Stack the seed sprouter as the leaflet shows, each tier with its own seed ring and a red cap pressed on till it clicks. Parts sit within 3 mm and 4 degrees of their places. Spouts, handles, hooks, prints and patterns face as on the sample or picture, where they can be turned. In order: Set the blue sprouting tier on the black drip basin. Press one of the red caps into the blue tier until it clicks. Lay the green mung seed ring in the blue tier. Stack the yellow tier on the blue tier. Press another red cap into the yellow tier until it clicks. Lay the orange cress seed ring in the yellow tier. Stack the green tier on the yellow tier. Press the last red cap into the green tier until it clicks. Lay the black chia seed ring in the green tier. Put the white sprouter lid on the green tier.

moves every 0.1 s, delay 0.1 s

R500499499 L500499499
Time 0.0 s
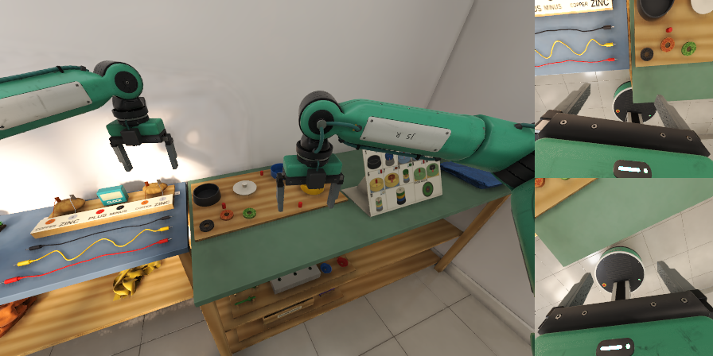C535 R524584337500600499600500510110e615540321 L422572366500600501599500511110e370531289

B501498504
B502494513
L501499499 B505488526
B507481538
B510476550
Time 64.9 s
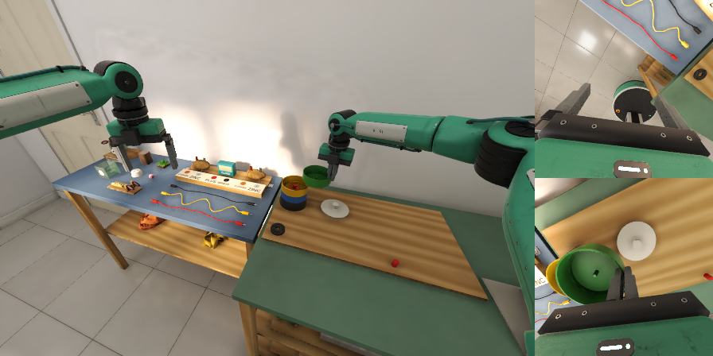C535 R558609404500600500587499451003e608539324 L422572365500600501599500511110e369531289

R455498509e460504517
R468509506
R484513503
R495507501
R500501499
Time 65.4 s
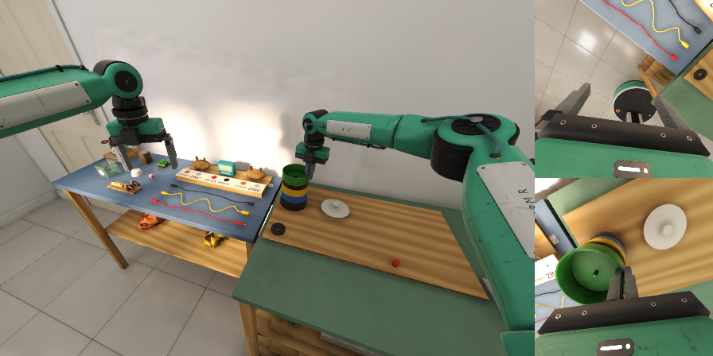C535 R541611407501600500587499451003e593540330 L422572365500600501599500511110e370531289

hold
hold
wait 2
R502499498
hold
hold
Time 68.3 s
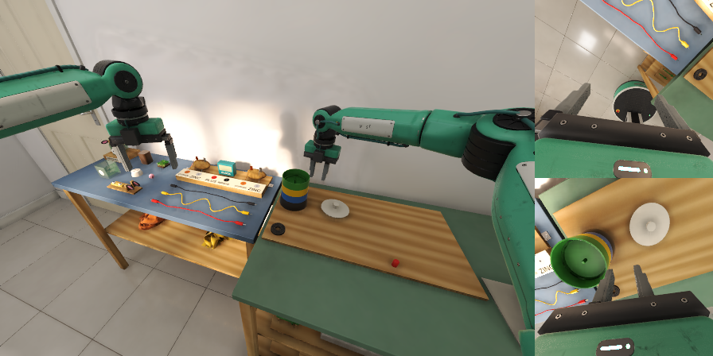C535 R549606398500600500587500451033e603536326 L422572365500600501599500511110e370531289

R536518458e544503474
R536518458e542506473
R536516458e540506471
R535516458
R535517457
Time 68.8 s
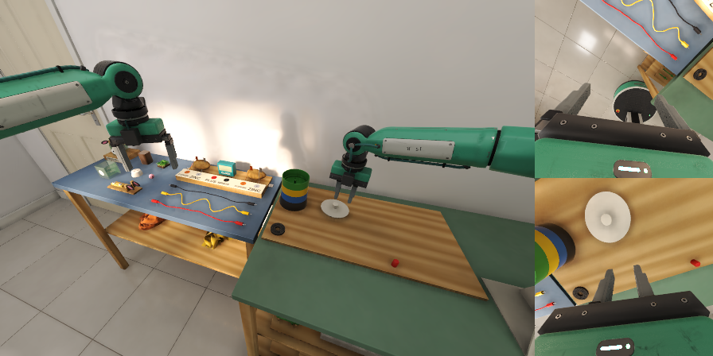C535 R568615377500600500587500451033e626537311 L422572365500600501599500511110e369531289

R536517458
R536517458
R535517458e534525461
R535516458
R535518458
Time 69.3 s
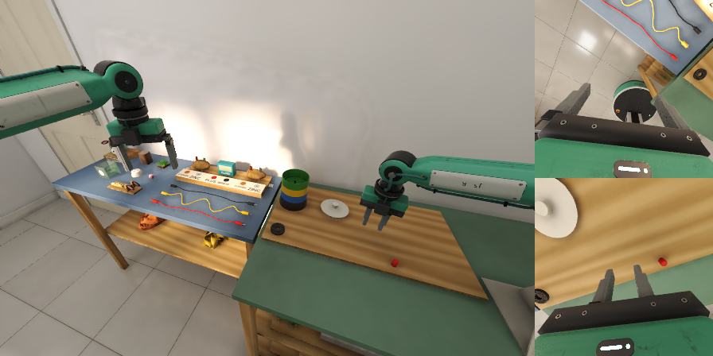C535 R586623355500600500587500451033e646545291 L422572366500600501599500511110e369531289

R534520459
R528523466499500500500e518526464
R518525477e510518478
R509521488
R502510496
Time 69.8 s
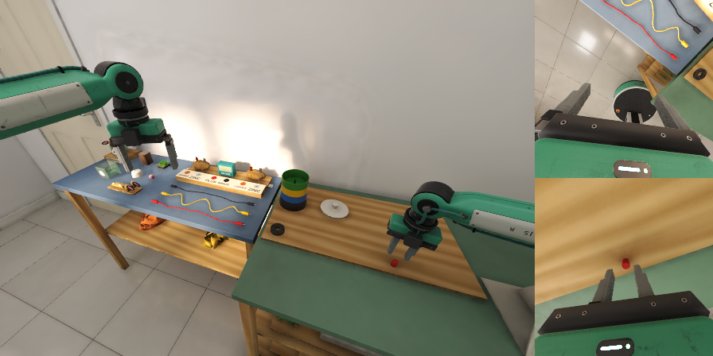C535 R600636339500600500587500451033e658558271 L422572366500600501599500511110e369531290

R500501499
hold
hold
hold
hold
R498499500
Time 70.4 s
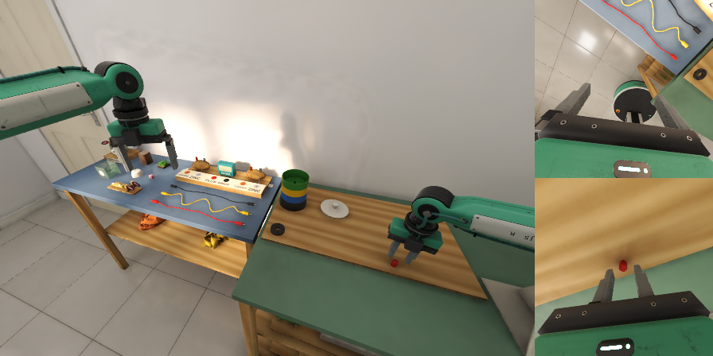C535 R600637339500600500587500451033e658559270 L422572366500600501599500511110e369531290

hold
hold
hold
R499506499
R499513499
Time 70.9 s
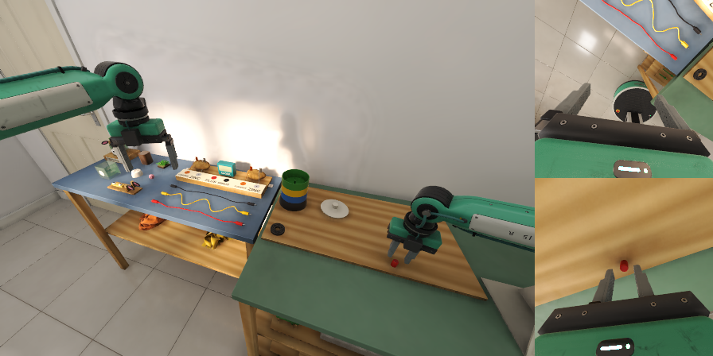C535 R600637339500600500587500451033e658559270 L422572366500600501599500511110e369531290

R499517498
R500515499
R500509499
hold
hold
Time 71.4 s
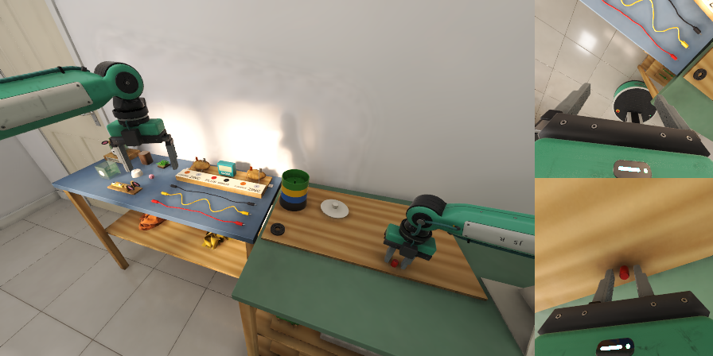C535 R600644339500600499587500451033e658560272 L422572366500600501599500511110e369531289

R499499499
R499499499501500500466
hold
R500499499
hold
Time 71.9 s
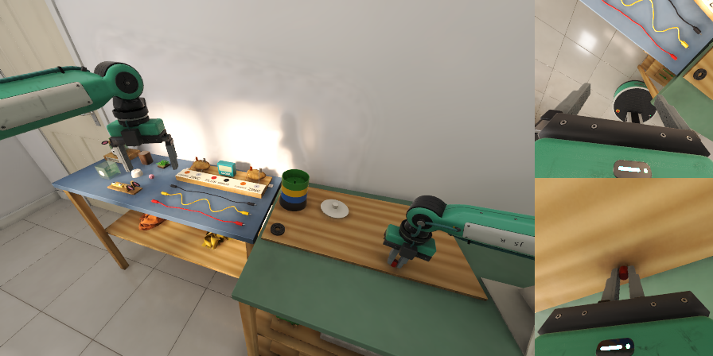C535 R600644339500600500587500451015e658560272 L422572366500600501599500511110e369531290

R500497500
R497488502
R492477506
R482471517
R473472528e483481537
R466476535e475479548
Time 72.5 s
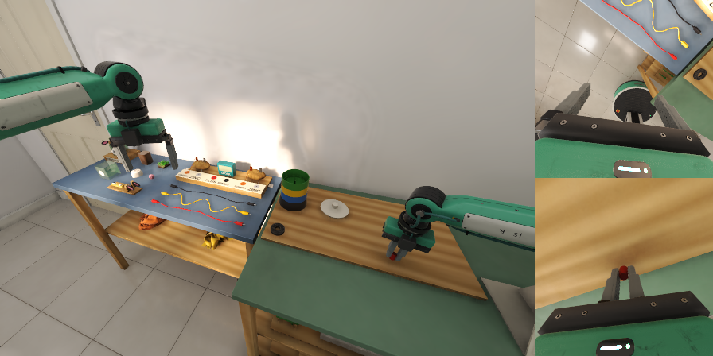C535 R596637343500600500587501451015e656558275 L422572366500600501599500511110e369531290

R464479537
R463481536
R464481536
R464481536
R464481536
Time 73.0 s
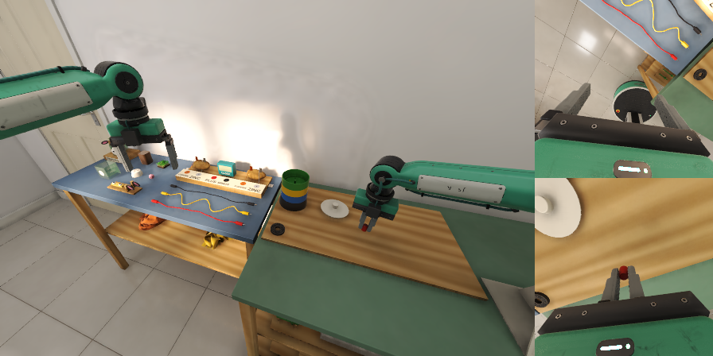C535 R579626361500600500587500451015e643549297 L422572366500600501599500511110e369531289

R464481537e462488537
R464481537e460489535
R464481537e458491533
R464481536e457494531
R464481536e455495529
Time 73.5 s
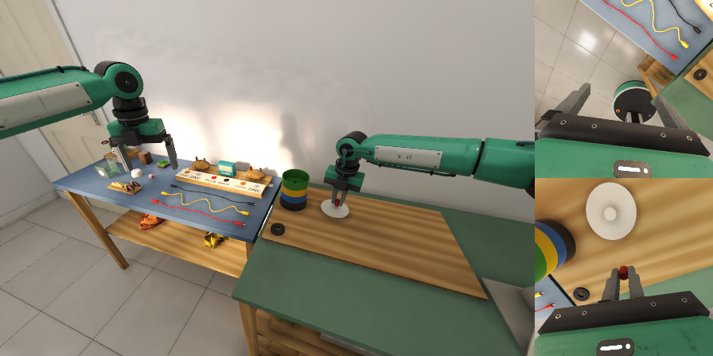C535 R560617381500600500587500451015e624543315 L422572366500600501599500511110e369531289

R464481536
R464481536
R465481537
R465484537
R466488535
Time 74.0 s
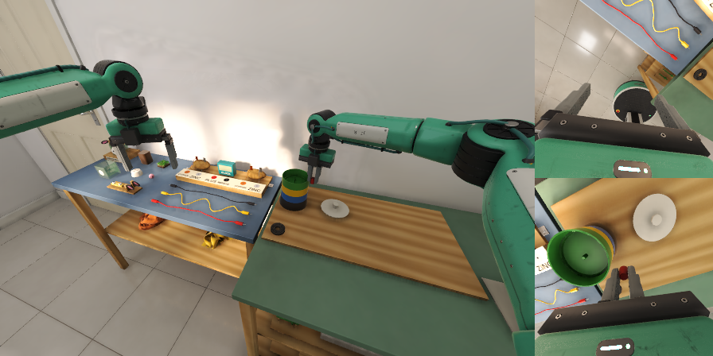C535 R541608401500600499587500451015e600541328 L422572365500600501599500511110e370531289

R474499526
R484510517
R494510508
hold
hold
